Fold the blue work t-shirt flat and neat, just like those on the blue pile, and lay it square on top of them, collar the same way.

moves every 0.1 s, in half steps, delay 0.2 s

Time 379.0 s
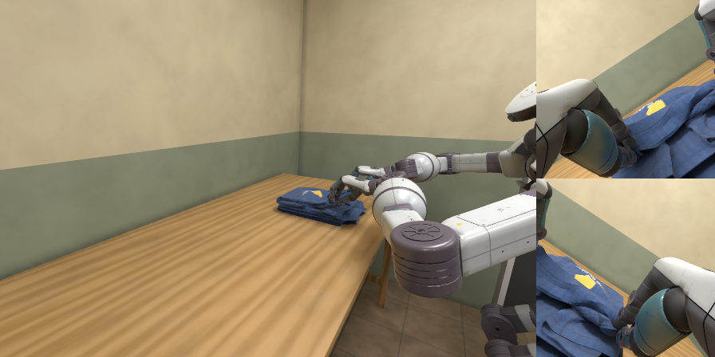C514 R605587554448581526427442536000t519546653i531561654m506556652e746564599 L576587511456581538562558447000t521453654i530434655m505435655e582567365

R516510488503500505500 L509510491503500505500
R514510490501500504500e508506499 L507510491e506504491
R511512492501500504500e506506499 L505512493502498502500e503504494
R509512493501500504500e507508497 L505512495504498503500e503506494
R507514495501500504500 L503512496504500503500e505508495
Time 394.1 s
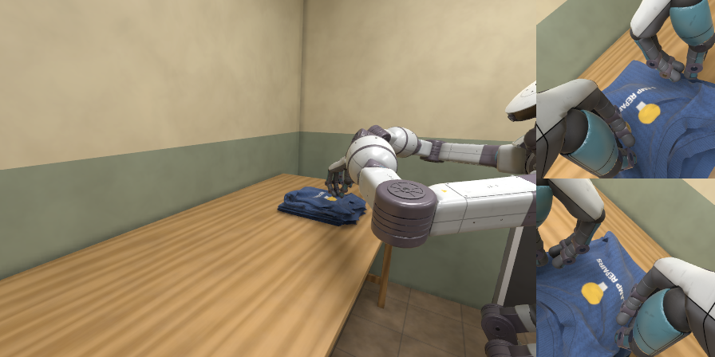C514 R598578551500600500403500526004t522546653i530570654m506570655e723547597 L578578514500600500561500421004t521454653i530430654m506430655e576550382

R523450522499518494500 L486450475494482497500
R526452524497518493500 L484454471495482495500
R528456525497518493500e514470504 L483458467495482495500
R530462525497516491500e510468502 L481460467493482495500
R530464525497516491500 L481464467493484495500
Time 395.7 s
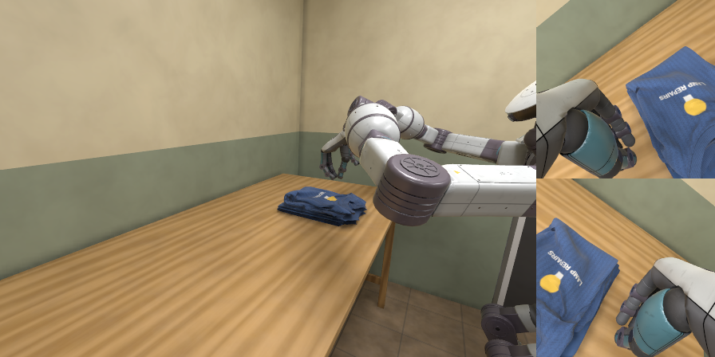C514 R614555563512599493417514555004t522546653i530570654m506570655e729534599 L570555497512599492583486446004t521454653i530430654m506430655e576536378

L476506523
L474506526
L473510532502500502500
L470510536
L468512537502500502500
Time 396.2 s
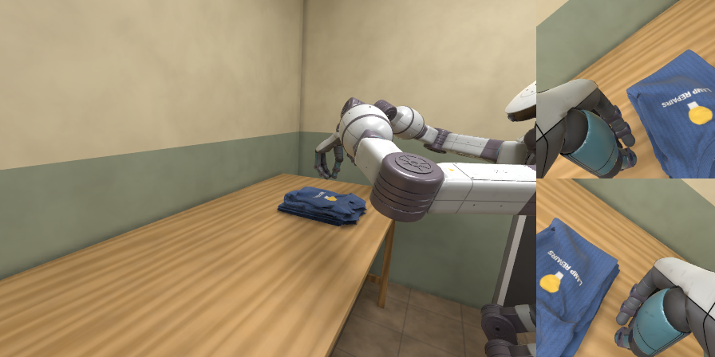C514 R614555563512599493417514555004t522546653i530570654m506570655e729534599 L564556502512599492583486446004t521454653i530430654m506430655e576535382

L465516539501500504500
L465520543503500505500e499504532
L465520543503500505500e499502530
L465520545e501506535
L464524547503500505500e500510536
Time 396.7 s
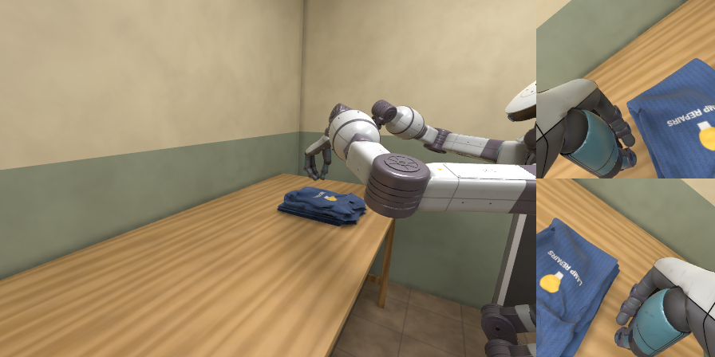C514 R614555563512599493417514555004t522546653i530570654m506570655e729534599 L555561513509599494583489445004t521454653i530430654m506430655e575537391

L466526549505500505500
L466530547503500505500
L466528549505500507500
L467532554505500509500
L472536550505500507500
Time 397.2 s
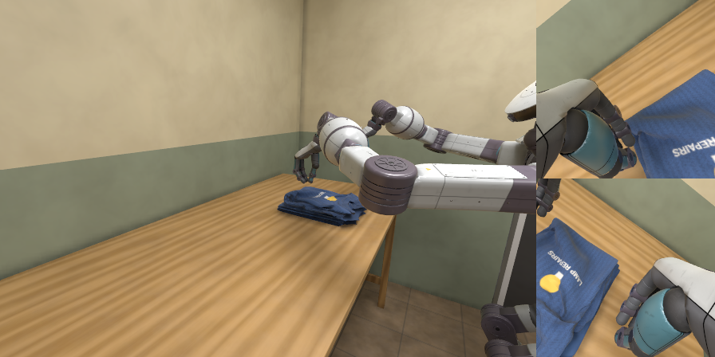C514 R614555563512599493417514555004t522546653i530570654m506570655e729534599 L545568526506600496583492445004t521454653i530430654m506430655e575539401

L476538547505500507500e505516533
L478540535505500507500e503512519
L484540524
L490542513
L493542505
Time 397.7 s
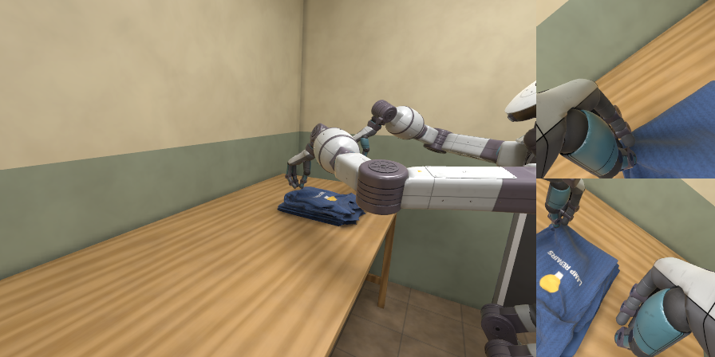C514 R614555563512599493417514555004t522546653i530570654m506570655e729534599 L538578538501600499583499445004t521454653i530430654m506430655e576544411

L496540501
L496538501
L498534502
L500528500
L500518500
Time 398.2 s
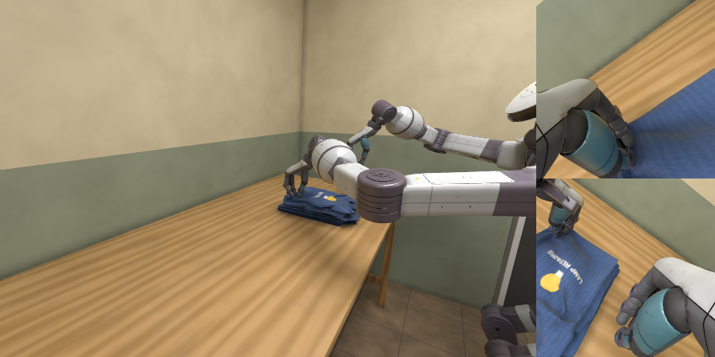C514 R614555563512599493417514555004t522546653i530570654m506570655e729534599 L536589539500600499583499445004t521454653i530430654m506430655e577549412

hold
hold
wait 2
L498500502
L494500501
L491500503
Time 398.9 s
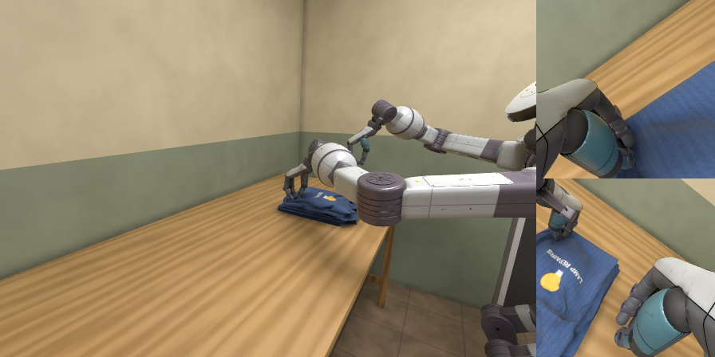C514 R614555563512599493417514555004t522546653i530570654m506570655e729534599 L536592539500600499584499445004t521454653i530430654m506430655e577552412

L491502503
L491502505
L489502504e502496502
L487500504e502494502
L487500504502500502500e499496504
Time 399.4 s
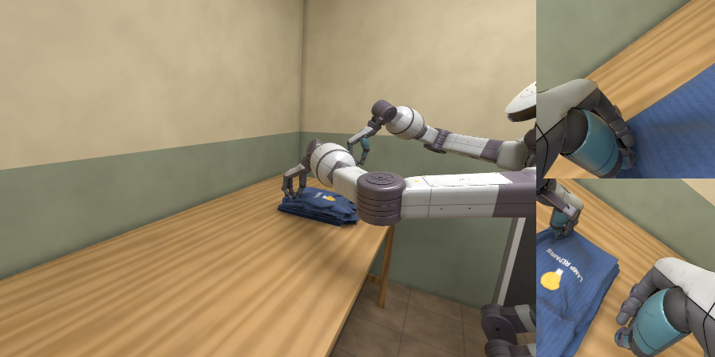C514 R614555563512599493417514555004t522546653i530570654m506570655e729534599 L534592540500600499584499445003t521454653i530430654m506430655e577552413

L487502506
L487502506
L489500504
L491502503
L493502503
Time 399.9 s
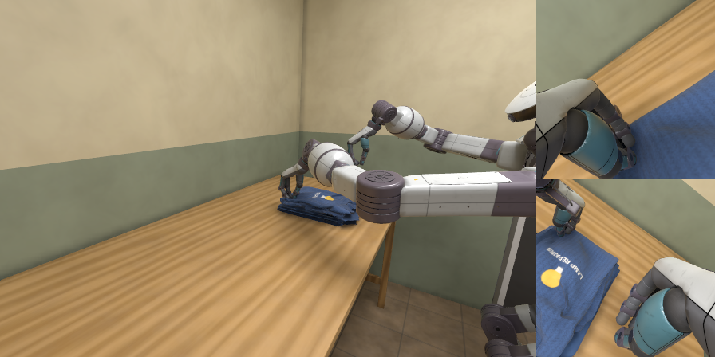C514 R614555563512599493417514555004t522546653i530570654m506570655e729534599 L530592542500600500583500445003t521454653i530430654m506430655e577551415

L495502503
hold
L498500500
Li500500501
Lm500499500
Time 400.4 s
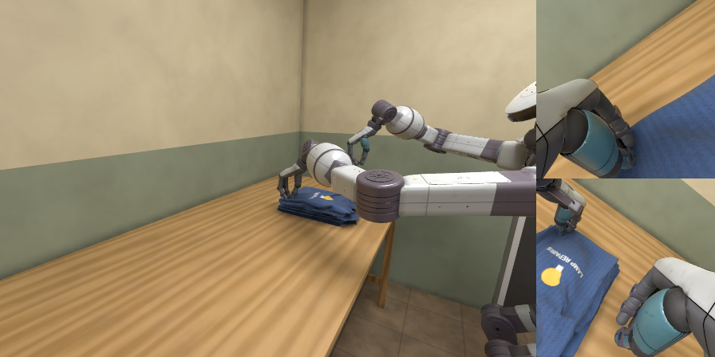C514 R614555563512599493417514555004t522546653i530570654m506570655e729534599 L529592542499600500583500445003t521454653i530430654m506430654e578551416

hold
Li500499500
L500502502
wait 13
Li501500500
Li501500499
hold
Li500499500
Lm499500501
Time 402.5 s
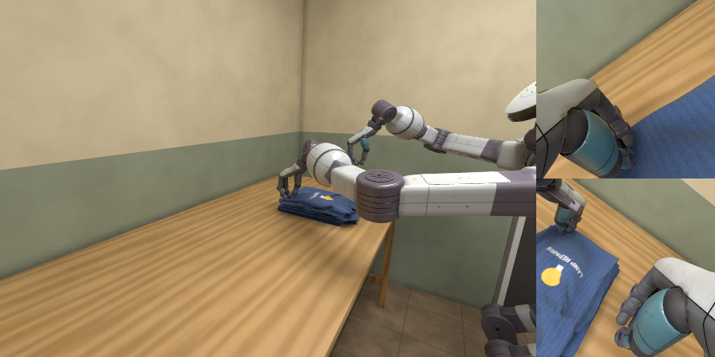C514 R614555563512599493417514555004t522546653i530570654m506570655e729534599 L529592542499600500583501445003t521454653i530430654m506430654e578551416

Li499500501
hold
hold
R500498498 L498484500m501499500
R503496494 L498466498
R505494493 L500454498500502498500
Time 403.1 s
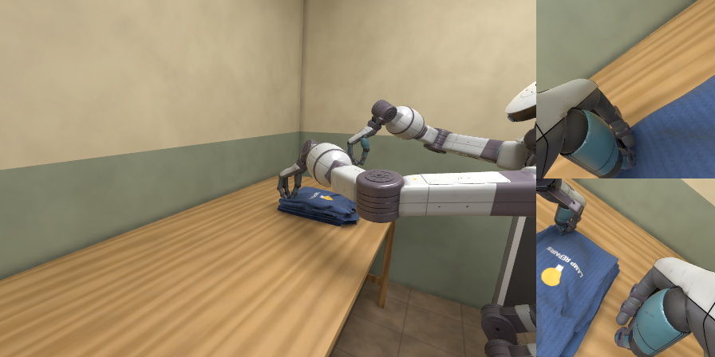C514 R614555563512599493417514555004t522546653i530570654m506570655e729534599 L529592542499600500583500445003t521454653i530430655m505430655e578551416

R506494491 L505450497
R506492491 L505446495e498470498
R506492491 L507444491e497464495
R506490489 L515444484498500498500
R506492487498500500500 L524444477
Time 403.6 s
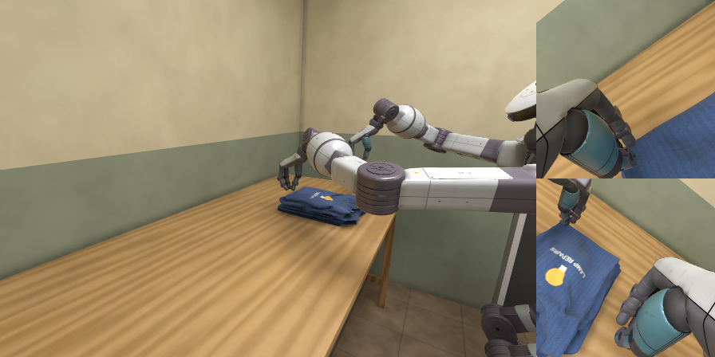C514 R615553561512599493417514555004t522546653i530570654m506570655e729533599 L529579541500600500583500444004t521454653i530430655m506429655e577546416

R508488485 L536442467497500495500
R508490485 L549442457495500495500
R508488485 L561444449495500495500e495472457
R508488485e502488500 L566448444495498493500e496472451
R509488483 L568452442495498493500e497476455
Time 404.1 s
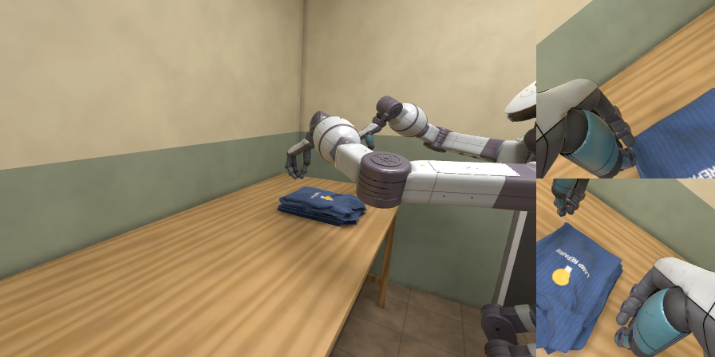C514 R617551557512599492417514555004t522546653i530570654m506570655e728532599 L539563533503600498583497444004t521454653i530430655m506429655e576539410

R509488483 L570458442495500493500e498482459
R508490485 L568464444497500493500e498484459
R508488485 L565468448497500493500e500484464
R508490485 L565472450e500490464
R508488485 L564474452497500495500e501488470
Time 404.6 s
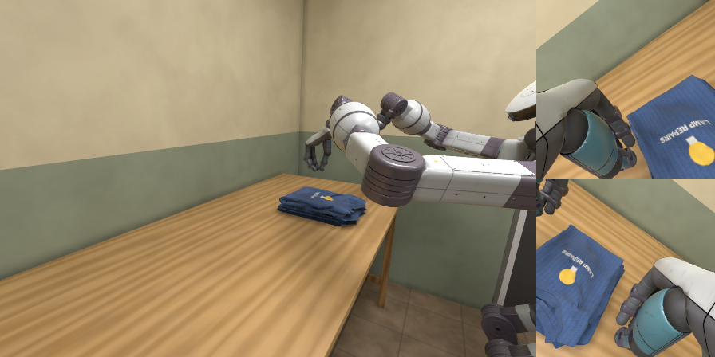C514 R620548553512599492417514555004t522546653i530570654m506570655e728529598 L558551517507600496583492445004t521454653i530430655m506429655e575533397

R508490487 L562482451495500495500e501492470
R508488487 L560480455497500495500e502488474
R508492487 L558484456497500495500e502492476
R506492489 L553486460e502492476
R506494491 L548492465e502492476
